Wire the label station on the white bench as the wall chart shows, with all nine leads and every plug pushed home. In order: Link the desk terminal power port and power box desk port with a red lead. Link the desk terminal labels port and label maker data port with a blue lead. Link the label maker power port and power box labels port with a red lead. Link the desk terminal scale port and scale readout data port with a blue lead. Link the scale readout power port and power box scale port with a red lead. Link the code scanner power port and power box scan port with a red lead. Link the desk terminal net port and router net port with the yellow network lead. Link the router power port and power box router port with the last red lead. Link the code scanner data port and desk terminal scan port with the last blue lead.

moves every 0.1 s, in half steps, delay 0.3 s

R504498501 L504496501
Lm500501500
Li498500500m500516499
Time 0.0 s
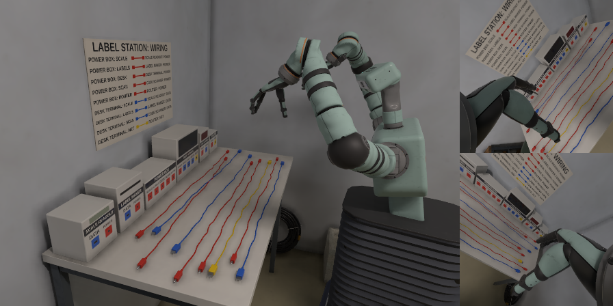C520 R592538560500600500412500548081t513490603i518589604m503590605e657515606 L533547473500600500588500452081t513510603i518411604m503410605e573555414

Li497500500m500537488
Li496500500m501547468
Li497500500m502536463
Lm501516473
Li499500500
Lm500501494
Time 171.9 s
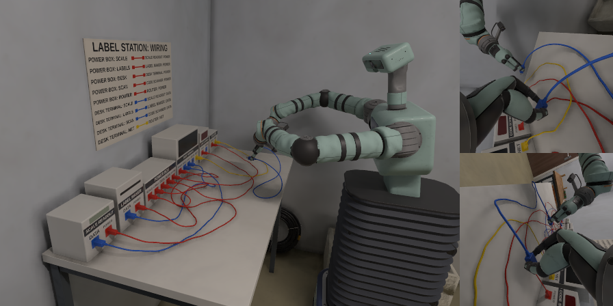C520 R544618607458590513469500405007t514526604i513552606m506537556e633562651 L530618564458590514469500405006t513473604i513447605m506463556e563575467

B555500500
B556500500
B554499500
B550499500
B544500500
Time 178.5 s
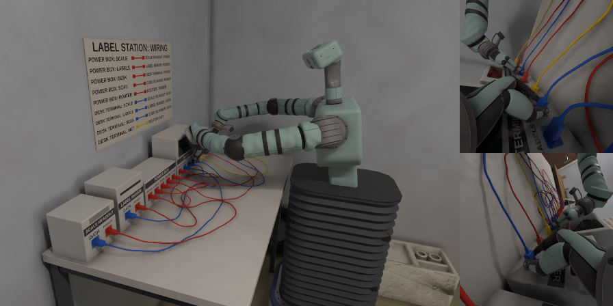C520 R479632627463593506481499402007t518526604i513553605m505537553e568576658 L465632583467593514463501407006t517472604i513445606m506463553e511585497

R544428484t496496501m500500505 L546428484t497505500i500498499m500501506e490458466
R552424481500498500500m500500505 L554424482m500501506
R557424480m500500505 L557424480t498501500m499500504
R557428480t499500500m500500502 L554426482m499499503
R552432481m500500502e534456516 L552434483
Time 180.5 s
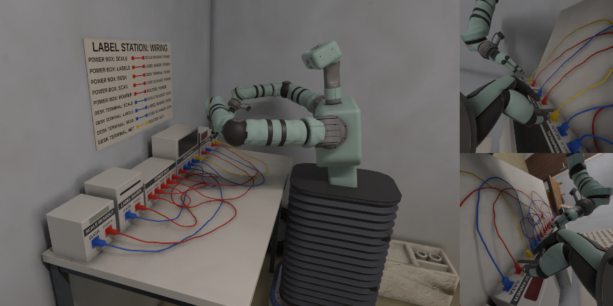C520 R500600621463593506482499402015t513520605i513558606m505537562e585554670 L486600576467593514463501407015t513479604i513441605m505463562e510565480

hold
hold
hold
hold
hold
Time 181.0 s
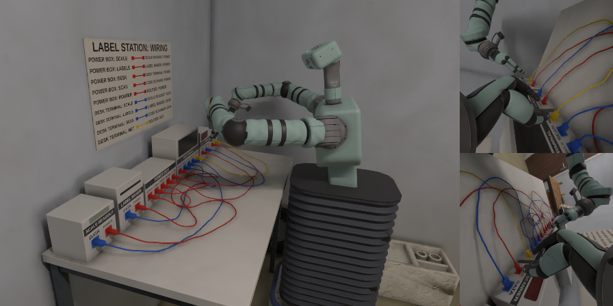C520 R500600621463593506482499402015t513520605i513558606m505537562e585554670 L486600576467593514463501407015t513479604i513441605m505463562e510565480

done
